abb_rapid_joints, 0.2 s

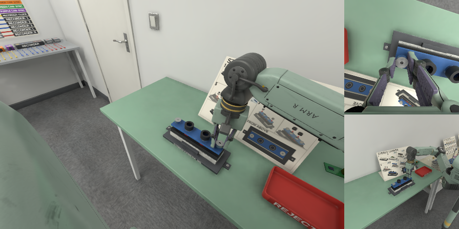R joints 45 105 -66 123 -64 100 -108, 561 124 99, 1 0 -100, -20 98 0, 24. Torso joints 587. Base. Camera 222 54 476, 59 49 -64, 63 -77 0
MoveAbsJ [45.4,104.9,-66.0,123.5,-64.2,100.5,-108.1], vmax, fine, tool0;
g_MoveTo 24.4;
Set_torso [587.4];
Set_base [0.0,0.0,0.0];

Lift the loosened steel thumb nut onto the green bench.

MoveAbsJ [44.5,104.0,-65.5,123.1,-64.3,101.9,-137.5], vmax, fine, tool0;
g_MoveTo 20.7;
Set_base [-0.1,-0.1,0.0];
